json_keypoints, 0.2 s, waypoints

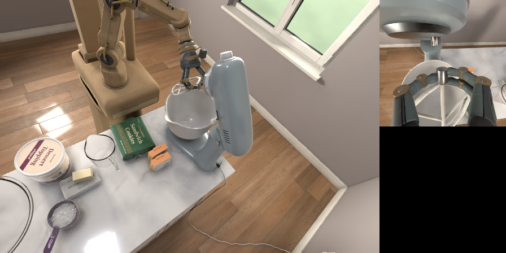R 425 160 1227, 76 -10 -65, -5 -99 10, 13, tips 0 -14 108, 10 13 110, -10 14 109. Camera 753 -235 1707, -36 46 -81, 59 78 19
{"arm": {"points": [334.2, 171.9, 1305.1, 425.6, 176.3, 1225.8, 424.0, 143.5, 1229.0], "thumb": [0.0, -14.3, 107.7], "index": [9.7, 12.8, 110.0], "middle": [-9.7, 13.5, 109.3]}}

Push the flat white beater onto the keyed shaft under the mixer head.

{"arm": {"points": [337.3, 174.9, 1309.5, 428.0, 172.2, 1230.3, 427.0, 152.1, 1232.4], "thumb": [0.0, 6.2, 91.5], "index": [9.7, -11.1, 93.0], "middle": [-9.7, 0.2, 100.8]}}
